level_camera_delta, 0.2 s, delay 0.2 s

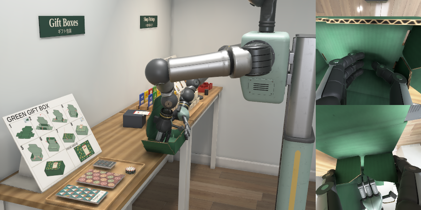R 95 591 1708, -31 70 -64, 90 0 -43, 126, tips 0 -86 139, 23 63 148, 0 66 148, -23 67 148. L 19 606 1597, -17 96 22, -38 14 -92, 17, tips 0 16 143, 23 -18 145, 0 -19 146, -23 -19 146. Base. Camera 1408, 0 25 97, 100 -2 0

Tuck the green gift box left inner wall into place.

R498501501500499500496t500515507i500487500m500503500r500502499 L510435486502497501510t500508502i500495502m500496501r500496501 B500500500
